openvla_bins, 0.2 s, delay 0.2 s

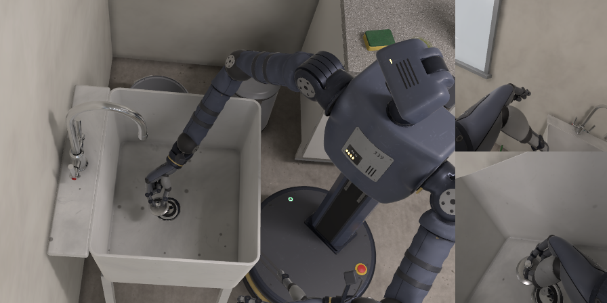R -225 166 2052, 2 97 26, -100 2 2, 5, tips 15 34 124, 17 62 125, 6 45 62, -10 42 56, -22 41 51. L 76 295 1363, -66 -36 66, 75 -39 53, 96, tips 15 12 123, 21 -106 124, 4 -106 125, -13 -107 122, -28 -104 102. Camera 2037, 11 -45 -88

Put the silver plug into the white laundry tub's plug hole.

134 129 149 132 120 136 0 129 128 128 128 128 128 128 128 128 128 129 128 128 128 128 128 128 128 128 128 128 255 128 128 128 128 128 128 128 128 128 128 128 128 128 128 128
